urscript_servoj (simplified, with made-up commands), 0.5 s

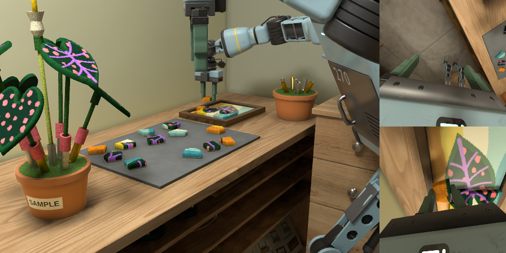R joints 97 79 -88 57 -84 74 100, 411 -719 69, 1 -1 -100, -84 55 -1, 39. L joints 129 48 -74 90 100 -115 45, 512 305 374, 0 -1 -100, 0 -100 1, 110. Torso joints 412. Base. Camera 553 1019 470, -3 -96 -29, -100 4 -2
right: servoj([1.7009, 1.3854, -1.5364, 0.9972, -1.4646, 1.2889, 1.7449])
right: rq_move(165)
left: servoj([2.2445, 0.8390, -1.2853, 1.5708, 1.7398, -2.0139, 0.7928])
left: rq_move(0)
set_torso([0.412])
set_base([0.000, 0.000, 0.0000])

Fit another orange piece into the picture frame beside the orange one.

right: servoj([1.6817, 1.3765, -1.5294, 0.9478, -1.4446, 1.2824, 1.8609])
right: rq_move(171)
left: servoj([2.2426, 0.8395, -1.2863, 1.5713, 1.7391, -2.0127, 0.7923])
